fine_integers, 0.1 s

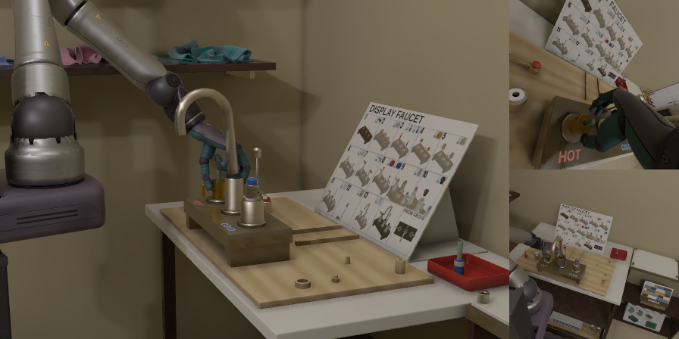R 445 -3 121, -3 -14 -99, 80 -60 6, 46, tips 17 13 125, 24 74 125, 6 74 125, -10 40 66, -21 39 60. Base. Camera -380 -1370 479, 54 82 -20, 83 -55 0
44463,-312,12108,27103,13559,-1316,4562,1670,1316,12479,2390,7398,12520,634,7358,12513,-964,4012,6585,-2139,3884,5963,0,0,0

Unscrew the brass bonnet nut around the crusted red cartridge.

41076,942,11950,27059,13590,-1312,3743,1343,2132,12383,2391,7443,12507,627,7418,12511,-968,4006,6569,-2095,3893,5909,-5,-22,-9
